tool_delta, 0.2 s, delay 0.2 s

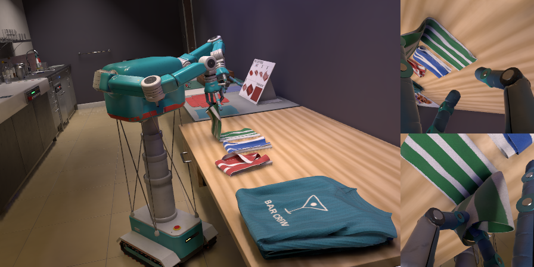R 38 387 1736, 11 99 4, -97 11 -22, 0, tips 0 -6 120, 84 0 118, 0 7 121, -75 0 122. L 103 356 1996, 10 83 -55, -16 56 81, 30, tips 0 22 123, 92 0 112, 0 -22 123, -96 0 109. Base. Camera 1357, -3 29 96, 99 11 0

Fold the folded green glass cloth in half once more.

R503506500500500502500t500521482i500500500m500467469 L499504497500499499499t500500500i504500496m500500500r501500501 B501498515
